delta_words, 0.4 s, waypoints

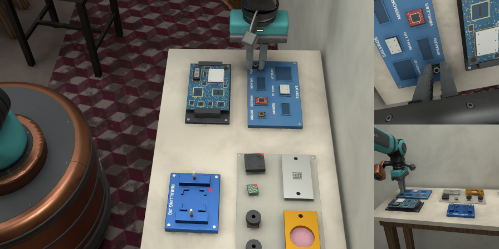R 105 752 784, -1 100 -1, -100 -1 8, 12. Camera 799, -4 77 64, 100 5 0

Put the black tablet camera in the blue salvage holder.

R right 13 down 20 away 16 tipaway 0 close 12
